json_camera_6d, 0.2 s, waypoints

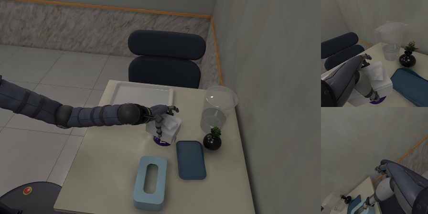R -179 289 388, 68 -30 67, 70 55 -46, 96, tips 15 -12 123, 21 106 124, 4 106 125, -13 107 122, -28 104 102. L 35 76 836, 40 66 63, -46 74 -48, 95, tips -2 6 121, 21 -122 114, 3 -88 125, -14 -87 121, -29 -120 90. Camera 764, 4 -68 -73
{"right": {"position": [-0.179, 0.289, 0.388], "rotation": [0.228, -0.782, -0.580, 0.700, 0.546, -0.461], "gripper": 0.096, "thumb": [0.015, -0.012, 0.123], "index": [0.021, 0.106, 0.124], "middle": [0.004, 0.106, 0.125], "ring": [-0.013, 0.107, 0.122], "little": [-0.028, 0.104, 0.102]}, "left": {"position": [0.035, 0.076, 0.836], "rotation": [0.789, 0.096, -0.607, -0.463, 0.743, -0.484], "gripper": 0.095, "thumb": [-0.002, 0.006, 0.121], "index": [0.021, -0.122, 0.114], "middle": [0.003, -0.088, 0.125], "ring": [-0.014, -0.087, 0.121], "little": [-0.029, -0.120, 0.090]}}

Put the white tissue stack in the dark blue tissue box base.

{"right": {"position": [-0.179, 0.289, 0.388], "rotation": [0.227, -0.782, -0.581, 0.700, 0.546, -0.461], "gripper": 0.096, "thumb": [0.015, -0.012, 0.123], "index": [0.021, 0.106, 0.124], "middle": [0.004, 0.106, 0.125], "ring": [-0.013, 0.107, 0.122], "little": [-0.028, 0.104, 0.102]}, "left": {"position": [0.045, 0.091, 0.823], "rotation": [0.702, 0.171, -0.691, -0.593, 0.677, -0.436], "gripper": 0.081, "thumb": [-0.003, -0.016, 0.123], "index": [0.021, -0.122, 0.114], "middle": [0.004, -0.075, 0.123], "ring": [-0.012, -0.074, 0.120], "little": [-0.029, -0.120, 0.090]}}
